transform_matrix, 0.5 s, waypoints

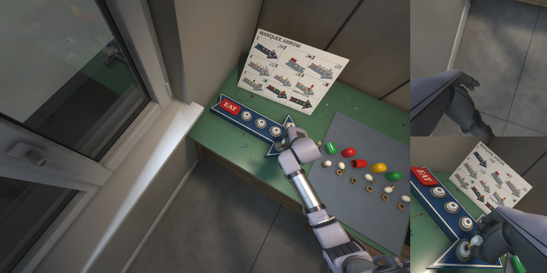R 401 -434 918, 0 -1 -100, 84 -55 0, 18, tips 15 31 124, 22 64 125, 5 63 125, -12 43 56, -28 40 51. L -168 256 660, -79 -9 -61, -61 -3 79, 96, tips 15 12 123, 26 -105 124, 5 -106 125, -16 -106 122, -40 -102 103. Base. Camera 214 -15 1733, 35 -10 -93, -27 -96 0
right matrix: 0.546 0.838 -0.002 0.401 0.838 -0.546 -0.006 -0.434 -0.006 0.002 -1.000 0.918; gripper: 0.018; thumb: 0.015 0.031 0.124; index: 0.022 0.064 0.125; middle: 0.005 0.063 0.125; ring: -0.012 0.043 0.056; little: -0.028 0.040 0.051
left matrix: 0.095 -0.607 -0.789 -0.168 -0.995 -0.034 -0.094 0.256 0.030 0.794 -0.607 0.660; gripper: 0.096; thumb: 0.015 0.012 0.123; index: 0.026 -0.105 0.124; middle: 0.005 -0.106 0.125; ring: -0.016 -0.106 0.122; little: -0.040 -0.102 0.103
base: 0.000 0.000 0.000

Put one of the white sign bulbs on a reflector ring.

right matrix: 0.547 0.837 0.000 0.400 0.837 -0.547 -0.005 -0.434 -0.004 0.002 -1.000 0.910; gripper: 0.003; thumb: 0.016 0.042 0.121; index: 0.022 0.058 0.124; middle: 0.005 0.057 0.123
left matrix: 0.086 -0.604 -0.792 -0.168 -0.996 -0.031 -0.085 0.256 0.026 0.796 -0.604 0.660
